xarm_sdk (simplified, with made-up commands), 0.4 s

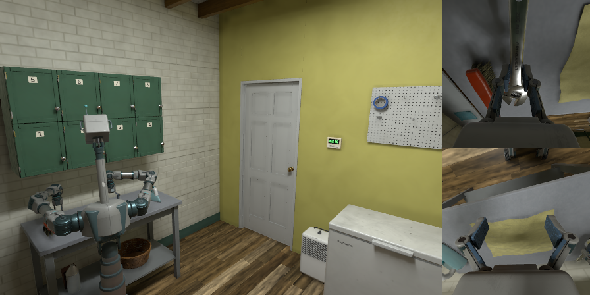R 368 -106 208, 0 0 -100, 0 100 0, 96. L 658 234 87, 0 0 -100, 0 -100 0, 22. Base. Camera -1666 288 1000, 80 -57 -19, -58 -81 0
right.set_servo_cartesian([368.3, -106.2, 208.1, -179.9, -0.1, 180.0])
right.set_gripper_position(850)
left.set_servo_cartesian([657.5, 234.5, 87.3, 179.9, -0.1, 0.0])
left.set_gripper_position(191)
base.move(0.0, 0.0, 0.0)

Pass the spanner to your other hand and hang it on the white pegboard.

right.set_servo_cartesian([368.4, -106.6, 207.9, -180.0, -0.1, 180.0])
left.set_servo_cartesian([658.0, 234.7, 126.0, 179.9, 0.0, 0.0])
left.set_gripper_position(4)
base.move(0.0, 0.1, 0.0)
